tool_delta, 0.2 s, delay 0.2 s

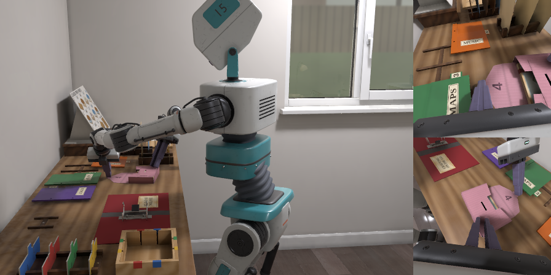R -235 552 1994, -33 84 -43, -79 0 61, 13. L -436 584 1955, -3 78 62, 100 0 4, 0. Base. Camera 602, 0 21 98, 100 0 0

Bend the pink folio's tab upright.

R496501507500500500499 L503494497500499499500 B500500500
